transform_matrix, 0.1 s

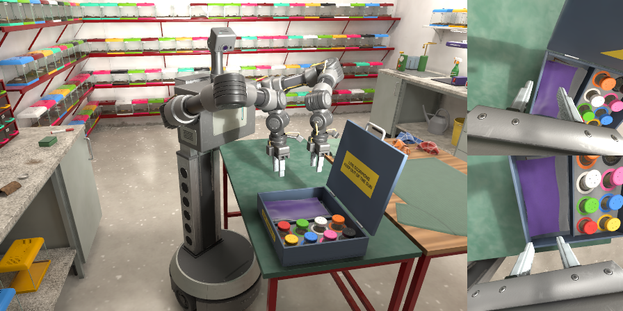R 453 -44 217, 7 2 -100, 88 -48 6, 43. L 515 136 196, 0 0 -100, 84 -54 0, 46. Base. Camera 1116 -956 799, -64 64 -42, 71 71 0
right matrix: 0.474 0.877 0.075 0.453 0.879 -0.477 0.021 -0.044 0.054 0.056 -0.997 0.217; gripper: 0.043
left matrix: 0.538 0.843 0.001 0.515 0.843 -0.538 0.000 0.136 0.001 0.001 -1.000 0.196; gripper: 0.046
base: 0.000 0.000 0.000

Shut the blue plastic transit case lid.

right matrix: 0.364 0.917 0.162 0.472 0.925 -0.376 0.050 -0.046 0.107 0.131 -0.986 0.243
left matrix: 0.501 0.866 0.001 0.486 0.866 -0.501 0.000 0.163 0.001 0.001 -1.000 0.197
